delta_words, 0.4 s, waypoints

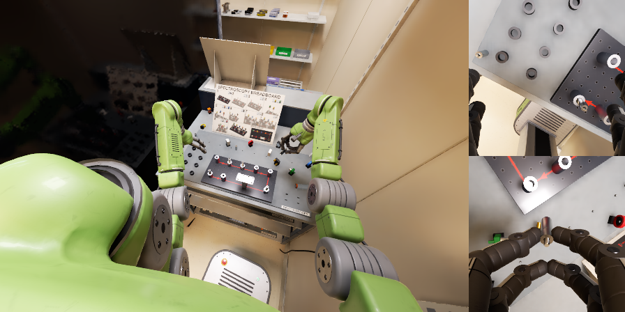R 252 569 480, -28 96 8, -64 -25 73, 7, tips 18 -11 146, 18 12 147, -18 6 144, -18 -6 144. L -220 588 474, 5 99 12, 97 -7 22, 126, tips 18 75 147, 18 -74 147, -18 -74 147, -18 74 147. Base. Camera 761, 0 80 61, 100 0 0

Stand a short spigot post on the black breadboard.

R left 106 up 3 near 20 tipaway 8 ccw 24 tipright 6 close 7t500510496i500485494m500492497r500508497 L left 32 down 60 near 29 tipnear 7 ccw 5 tipleft 2t500500500i500500500r500500500 B500500500
